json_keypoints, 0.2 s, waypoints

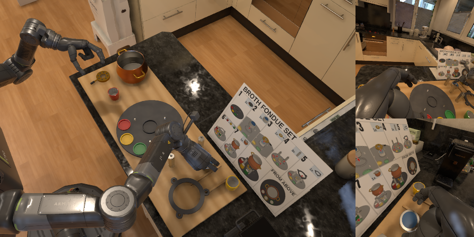R 656 -320 83, 41 7 -91, 17 -98 0, 74, tips 15 3 124, 24 91 125, 6 91 125, -10 40 66, -21 39 59. L 446 141 293, 11 -74 -66, -99 -9 -6, 65, tips 15 -7 124, 23 -87 126, 6 -88 125, -10 -41 66, -21 -39 59. Base. Camera 310 -640 1074, 30 45 -84, 84 -55 0
{"right": {"points": [606.5, -329.2, 192.3, 648.0, -274.2, 83.5, 664.3, -366.3, 83.4], "thumb": [14.9, 2.5, 124.4], "index": [23.8, 91.2, 125.5], "middle": [6.0, 91.0, 125.3], "ring": [-9.8, 40.4, 66.1], "little": [-21.3, 39.0, 59.3]}, "left": {"points": [432.7, 230.2, 371.9, 403.1, 137.4, 289.9, 488.0, 145.0, 295.2], "thumb": [15.0, -7.0, 124.3], "index": [23.4, -86.9, 125.6], "middle": [5.8, -87.7, 125.3], "ring": [-9.7, -40.6, 65.6], "little": [-21.1, -39.1, 59.0]}, "base": [0.0, 0.0, 0.000]}

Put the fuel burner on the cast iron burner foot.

{"right": {"points": [606.1, -329.4, 190.6, 647.6, -274.2, 81.8, 663.9, -366.7, 81.6], "thumb": [15.1, 2.2, 124.3], "index": [23.8, 91.2, 125.1], "middle": [6.0, 91.2, 125.3], "ring": [-9.9, 40.0, 66.2], "little": [-20.9, 39.0, 58.9]}, "left": {"points": [438.2, 233.7, 359.2, 400.8, 157.1, 264.6, 486.0, 160.0, 267.0], "thumb": [15.0, -6.5, 124.3], "index": [23.4, -87.1, 125.5], "middle": [5.8, -87.3, 125.3], "ring": [-9.7, -40.7, 65.5], "little": [-21.1, -39.1, 60.1]}, "base": [0.1, 0.0, 0.000]}
